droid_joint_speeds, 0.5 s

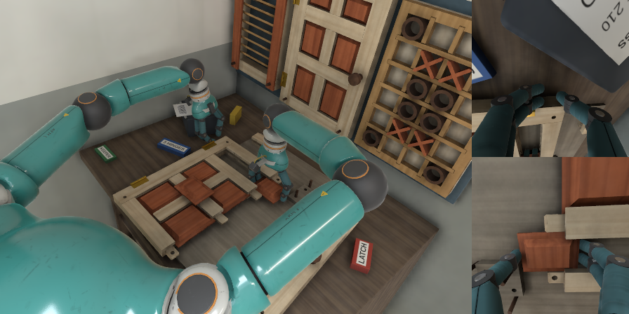R joints 135 68 -104 94 110 -79 -18, 550 -214 29, 0 -3 -100, 40 92 -2, 85, tips 0 -53 146, 12 49 147, -12 49 147. L joints 123 31 -78 40 -75 81 12, 692 20 39, 10 -27 -96, 91 -37 19, 18, tips 0 18 146, 12 -17 147, -12 -17 147. Torso joints 371. Base. Camera -165 -346 742, 72 24 -65, 36 -93 6

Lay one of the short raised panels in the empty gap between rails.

[-0.01, -0.10, 0.03, -0.09, 0.02, -0.01, 0.02, 0.45, 0.000, 0.000, 0.000, 0.000, 0.000, 0.000, 0.000, 0.000, 0.000, 0.00, 0.00, 0.00, 0.00, 0.00, 0.00, 0.00, 0.86, 0.000, 0.000, 0.000, 0.000, 0.000, 0.000, 0.000, 0.000, 0.000, 0.000, 0.000, 0.000, 0.000]
